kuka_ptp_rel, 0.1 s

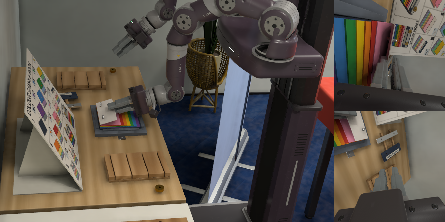R joints -5 15 57 102 0 -41 -85, 492 -153 200, 73 6 -68, 68 -3 73, 13. L joints -37 76 37 68 36 -74 -89, 527 0 53, 96 0 -29, 29 -1 96, 13. Torso joints 825. Base. Camera 770 1662 996, -22 -84 -49, -97 21 9

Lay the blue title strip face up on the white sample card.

L: PTP_REL {A1 -0.59, A2 -0.33, A3 0.53, A4 0.53, A5 0.47, A6 -0.58, A7 0.47}
